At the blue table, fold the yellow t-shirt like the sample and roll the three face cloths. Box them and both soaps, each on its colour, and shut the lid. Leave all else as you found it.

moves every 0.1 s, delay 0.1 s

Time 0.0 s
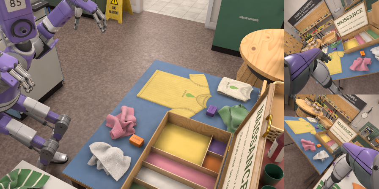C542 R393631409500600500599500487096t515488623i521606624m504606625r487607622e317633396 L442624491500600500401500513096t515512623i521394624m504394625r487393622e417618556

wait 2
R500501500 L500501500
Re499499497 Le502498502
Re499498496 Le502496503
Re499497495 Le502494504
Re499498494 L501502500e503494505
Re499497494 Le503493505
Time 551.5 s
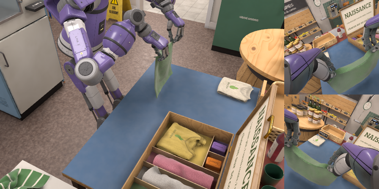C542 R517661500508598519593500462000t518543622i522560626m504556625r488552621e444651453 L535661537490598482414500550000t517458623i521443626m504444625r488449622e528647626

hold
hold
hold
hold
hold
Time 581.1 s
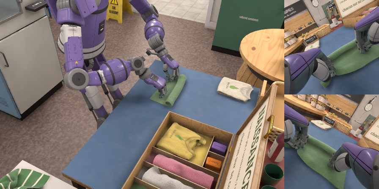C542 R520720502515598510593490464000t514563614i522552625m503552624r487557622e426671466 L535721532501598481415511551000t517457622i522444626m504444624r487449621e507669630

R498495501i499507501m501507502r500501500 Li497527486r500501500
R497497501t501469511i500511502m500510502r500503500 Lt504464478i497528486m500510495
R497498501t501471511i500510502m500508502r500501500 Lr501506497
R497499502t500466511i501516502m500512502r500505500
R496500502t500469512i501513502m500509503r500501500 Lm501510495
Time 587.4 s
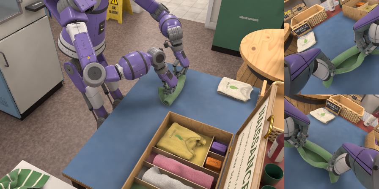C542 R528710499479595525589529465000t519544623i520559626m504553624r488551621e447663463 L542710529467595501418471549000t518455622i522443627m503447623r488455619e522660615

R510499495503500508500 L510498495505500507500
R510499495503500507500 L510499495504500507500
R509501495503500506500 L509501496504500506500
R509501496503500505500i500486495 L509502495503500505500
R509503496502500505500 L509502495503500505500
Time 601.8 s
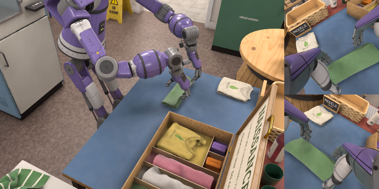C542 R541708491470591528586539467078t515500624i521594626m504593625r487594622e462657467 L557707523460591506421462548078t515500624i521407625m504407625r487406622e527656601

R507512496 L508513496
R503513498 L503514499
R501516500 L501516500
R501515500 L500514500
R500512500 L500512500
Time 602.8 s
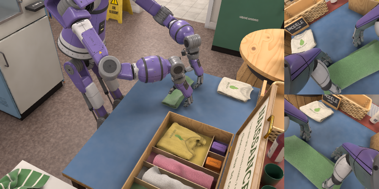C542 R543717490470591528586538467078t515500624i521594626m504593625r487594622e462659469 L558717522460591506421462548078t515500624i521407625m504407625r487406622e525658599

R492497504 L492498504
R493496503 L494495504
R494494503 L494493503
R494494503 L494494503
R494496503 L493496504
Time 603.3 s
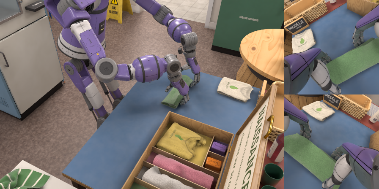C542 R538715492471592528586538467078t515500624i521594626m504593625r487594622e458660467 L554715524460592506421463548078t515500624i521407625m504407625r487406622e525658604

R493498503 L493498504
R492498504 L492499504
R491499505 L491500504
R491500505 L491500504
R492500504 L492500504
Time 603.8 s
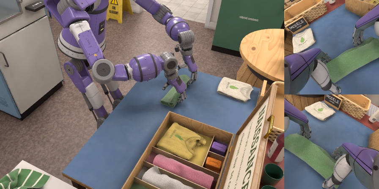C542 R534714494471592528586538467078t515500624i521594626m504593625r487594622e455661466 L550714526460592506421463548078t515500624i521407625m504407625r487406622e524659607

R493501503 L493500504
R496501502 L496500502
hold
R500500501 L500500500
hold
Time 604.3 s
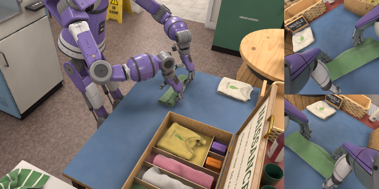C542 R532714495471591528586538467078t515500624i521594626m504593625r487594622e453662465 L548714527460592506421462548078t515500624i521407625m504407625r487406622e524660608

hold
hold
R498499501500500499500 L498499501
R496498502500500498500m500501500 L496498502499500499500
R494496503499500497500 L494496503498500497500
R493496503498500497500 L492496504498500496500
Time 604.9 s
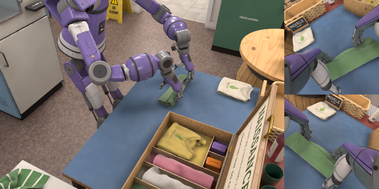C542 R531713496472592528587536467079t515500624i521594626m504594625r487594622e452662465 L547713528461592505420464548078t515500624i521407625m504407625r487406622e523660609

R492496504499500498500 L491496504
R491497504500500499500 L492497504
R491497504 L492497504
R491498504 L491498505
R492499505 L491499505
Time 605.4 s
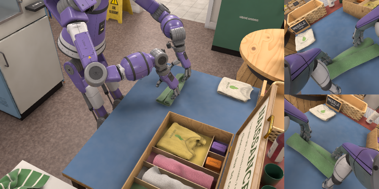C542 R527711498475593526588533466079t515500624i521594626m504594625r487594622e448663463 L543711530464593504419467549078t515500624i521407625m504407625r487406622e522660614

R492499504 L492499504
R493499504 L494500503
R495500502 L495500502
R497500501 L497500502
hold
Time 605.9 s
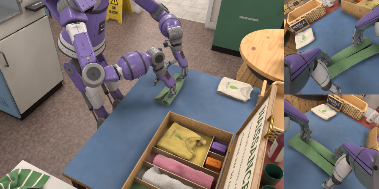C542 R523711500475593526588533466079t515500624i521594626m504594625r487594622e445663463 L539711532464593504419467549078t515500624i521407625m504407625r487406622e521661616

R500500500 L500500500
hold
hold
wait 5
R500501500499500498500m500499500 L500501500498500498500t500499500r500501500
R499502501498500496500t500501500i500499500m500498500r500499500 L500502500497500496500t500498500i500502500m500502500r500502500
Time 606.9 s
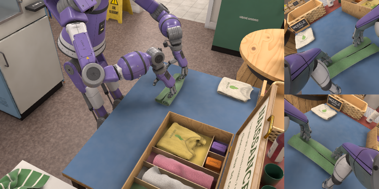C542 R523711500475593526588533466079t515500624i521594626m504594625r487594622e445663463 L539711532464593504419467548078t515500624i521407625m504407625r487406622e521661616

R498503501497500494500t500505501m500499500r500495500 L499503501496500494500t500493501i500504501r500507500
R498504501497500492500t501513501i499495501m500497500 L499503501496500493500t500497500i500503500r500502500
R499504500497500491500t500501500i500498500m500498500r500499500e488501497 L500504501495500492500t500495500i500503500r500504500
R499504500497500491500t500507500i500496500m500497500r500498500 L500504500495500492500t501486500i500508500m500504500r500503500
R499503500496500491500t500496499i500503499m500499500r500501500 L500504501495500492500t500499500i500502500r500502500
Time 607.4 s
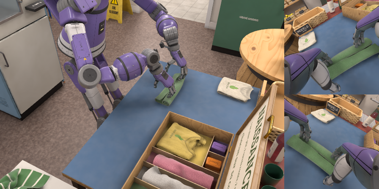C542 R523713500486596522591522465068t515508625i521590626m504591625r487590622e440665462 L539713532474597498416479550070t515495624i521411625m504408625r487411622e518663620

R498504501496500491500i500502499r500499500 L499504501495500492500t500491500i500507500m500505500r500505500e495501510
R498504501496500491500t500505500i500497500m500497500r500496500 L499504501495500492500t499504500i500499500r500501500
R499504500497500491500t500501500i500499500m500498500r500498500 L499503500495500492500t500502500i500501500r500501500
R499504500497500492500t500503500i500498500r500497500 L499504500495500492500i500499500m500502500
R499504500497500492500t500508500i500494500m500497500r500496500 L499504501494500492500t500500499i500501500m500503500r500502500
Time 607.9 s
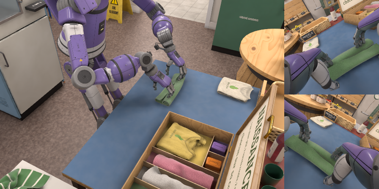C542 R523715500503599516593503464065t515509625i521589626m504588625r487587622e433667462 L540715532490599488414497552059t515490625i521416626m504414625r487415622e514664626

R499504500497501491500t500499500i500501500m500499500r500499500 L500504501494500491500t500495500i500503500m500502500r500505500
R499504500496500491500t500505500i500497500m500497500r500497500 L500504501495500491500t500499500i500502500m500502500r500502500
R499504500496500492500t500496500i500499500m500499500r500501500 L499504500495500491500t500494500i500503500m500502500r500505500
R499504500497500492500t500498500i500499500m500498500r501500500 L499504500494500491500t499500500m500503500r500501500
R499504500497500491500i500498500r500501500 L500504501494500492500t500496500i500503500m500502500r500505500
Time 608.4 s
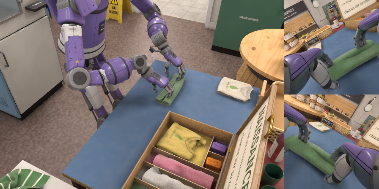C542 R523717499516598510593488464058t515513625i521586626m504585625r487584622e428669464 L540717532504598480415514551053t515487624i521418626m504417626r487419622e509667629

R499503500496500491500t500500499m500498500r500499500 L500504501495500492500t500501500i500501500m500502500r501500500
R500503500496500491500t500503500r500496500 L500503501495500491500
R500503500497500492500t501513499i500494500m500496500r500495500 L500503500494500491500t500500499i500501500m500503500r500500499
R500502500497500493500t500502500i500499500m500499500r500498500 L500502500495500492500t500495500i500503500m500501500r499505500
R500501500498500493500t500510499i500494500m500495500r500495500e494502503 L500502500496500493500t500498500i500502500m500502500r500502500
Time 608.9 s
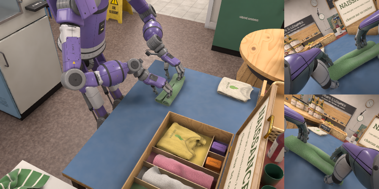C542 R524718499532595504589471466049t516518624i521581626m504582625r488580622e421672467 L541718531520593470419533549048t515485624i521421626m504421626r488421621e501671633

R501500500498500495500t499496500i500499500m500498500r500499500 L501501500497500495500t500494500i500504500m500503500r500505500
R501501499499500497500t500498500i500498500m500498500r500499500 Lt501487498i500508499m500506499r500505500
R502501499499500497500i500499500m500499500 L501500499499500498500t500499500i500502500m500501500r500502500
R502501499t500501500i500497500m500497500r500498500 L501500499498500498500i500501500m500501500
R502500499499500498500t500504500m500498500r500494500 L501500499t500500501i500502500m500502500r500504500
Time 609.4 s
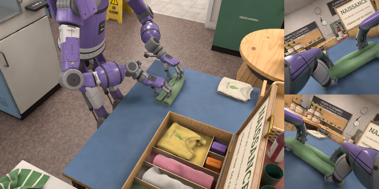C542 R524718499539592502587464466048t515516624i521578626m504579625r488579622e419673468 L541718531526591467422540548033t516475623i521428625m504426625r487428622e499672633

R502499498t501518497i500490498m500495499 L502500500t501492499i500506499m500504499r500505500
R502500499499500499500t503532491i500482496m500490498r500495500 L502499500t501486497i500508498m500504499
R502499499t503536487i499479494m500488497r500496500 L502499500t500491498i500505499m500503499r500503500
R501499499500500499500t502519493i500487497m500490498r500494500 L502499499t500498500i500501500m500501500r500501500
R501499499t500502501i500496500m500495500r500493500 Lt499507502i500496501m500499501r500497500
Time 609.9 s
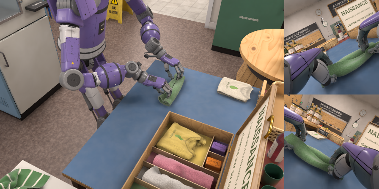C542 R526718498541591500586461467004t517545617i521561622m504568623r488571622e419673468 L542718531527590465422541547020t516467622i521435624m504430624r488432622e499672633

Rt499495503i500498501m500499501r500493500 Lt499511502i500494501m500498501r500495500
Rt499494503r500494500 Lt499510501i500495501
Rt499493503i500499500m500500501r500495500
Rt499494503i500501501 Lt500502500r500499500
Rt499494502i500502501m500500501
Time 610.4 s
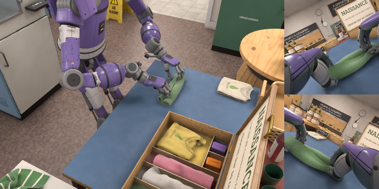C542 R526718498542591501586461467007t516539621i521560624m504563624r488561622e419673468 L542718531527590465422541547035t515479624i521428625m504428625r488428622e499672633

Rr500498500
hold
Rt500498501
Rt500498501i500501501
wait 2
R500500500501500502500t500498500i500501500m500501500r500501500 L500499500502500502500t500501500i500499500m500499500r500499500
R500499500502500504500r500503500 L500499500503500504500t500502500i500497500m500497500r500497500
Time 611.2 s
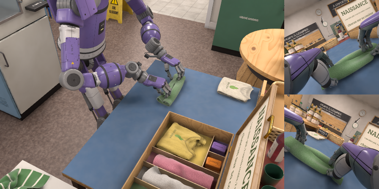C542 R526718498542591501586461467015t515533624i521562625m504563625r488559622e419673468 L542718531527590465422541547035t515479624i521428625m504428625r488427622e499672633

R500498500502500507500t500492501i500507500m500506501r500510500 L500498500504500507500i500497500
R500498501503500508500t500496501i500503500m500502501r500507500 L499498500505500508500t500502500i500497500m500497500r500498500e515492496
R500497501504500509500t500492500i500507500m500507500r500510500 L499497500506500509500t500503500i500497500m500497500r500497500
R499498500504500510500t500498500i500501500m500501500r500502500 L499497500506500510500
R500497500504500511500t500494500i500506500m500506500r500506500 L499497500506500510500t501504500i500497500m500497500r500497500
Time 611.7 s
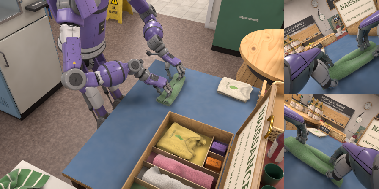C542 R525717499530595506590474465030t515525624i521569625m504570625r488570622e424671465 L541717531515595473418527550043t514482624i521424625m504423625r487423622e506669631

R500497501504500511500t500498500i500502500m500501500r500501500 L499497500506500510500
R500497501504500510500t500493500i500507500m500507500r500507500 L499497500506500509500t500504500i500496500m500496500r500496500
R499496501504500510500t500498500i500501500m500501500r500501500 L499496500506500509500t500502500i500498500m500498500r500498500
R500496501504500509500t500494500i500506500m500506500r500506500 L499496500506500509500t500505500i500495500m500495500r500495500
R500495501504500509500t500498500i500501500m500501500r500502499 L499495500506500509500t500502500i500498500m500498500r500498500
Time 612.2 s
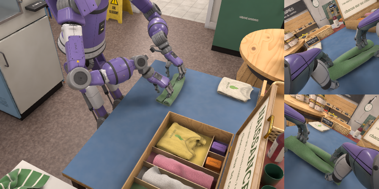C542 R524716499513599511593492464041t515519624i521575625m504575626r487575622e430668463 L540716532499598482415509551052t515486624i521420625m504419625r487419622e511666628

R500495500504500510500t500493500i500507500m500507500r500507499 L499495499506500509500t500506500i500494500m500495500r500494500
R499495500504500510500t500498500i500501500m500501500r500501500 L499495499505500509500t500502500i500498500m500498500r500498500
R499496501504500510500t500494500i500506500m500506500r500506500e515492496 L499496500505500509500t500507500i500494500m500494500r500494500
R499497501504500510500t500498500i500502500m500502500r500501500 L499497501506500509500t500502500i500498500m500498500r500498500
R499497501504500509500t500493500i500507500m500507500r500507500 L499498501506500508500t500506500i500495500m500494500r500494500
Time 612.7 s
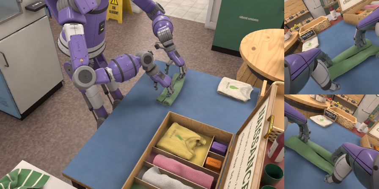C542 R523714500496598518593510464052t515513625i521580626m504580626r487581622e436666462 L539714532484598491415490551064t515492624i521414625m504414625r487413622e516664624

R498498501503500508500t500498500i500502500m500502500r500502500 L499498500504500507500t500502500i500498500m500498500r500498500e508494493
R498499501502500505500t500494500i500506500m500506500r500506500 L497499501503500505500t500504500i500497500m500497500r500497500
R497500501501500503500t500497500i500503500m500503500r500503500 L497499502502500503500i500498500m500498500r500498500
R496500502t500493500i500506500m500507500r500507500 L496500502
R496500502500500501500t500497500i500503500m500503500r500503500 L497500502501500501500i500499500
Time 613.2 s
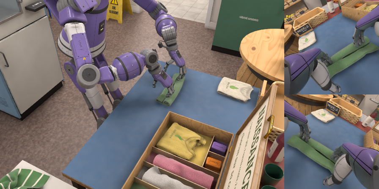C542 R522713500485596523591523465067t515506625i521588626m504588626r487588622e440664461 L537713533473596498417477550074t515498624i521409626m504409625r487408622e519661621

R496500502501500502500t500496500i500504500m500503500r500503500 L496500502
R496500502i500502500 L496500502501500502500
R497500502 L496500502
R496501502r500501500 L497500502
R496501502 L496501501
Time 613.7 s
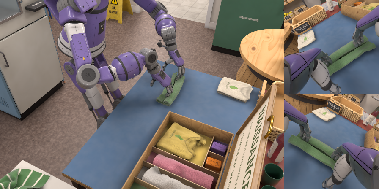C542 R520713502483596524590525465077t515501625i521593626m504592626r487593622e440664461 L535713534471596500417475550076t515499624i521408626m504408625r487407622e519661622

R497501502 L496501501
R497501502 L496502502
R496501502 L497502502
R496501502 L496502502
R496502502 L496501502
